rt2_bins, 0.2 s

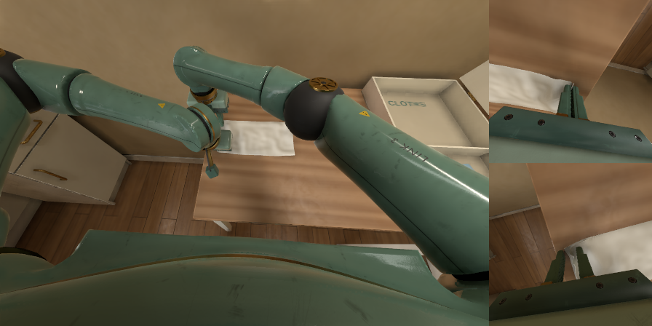R 541 121 14, 6 -9 -99, -1 -100 9, 23. L 442 106 16, 38 0 -92, 0 100 0, 3. Base. Head 3 64. Camera 168 4 459, 44 3 -90, 6 -100 0

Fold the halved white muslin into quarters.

0 128 126 127 127 128 128 207 128 128 128 128 128 128 250 128 128 128 128 128
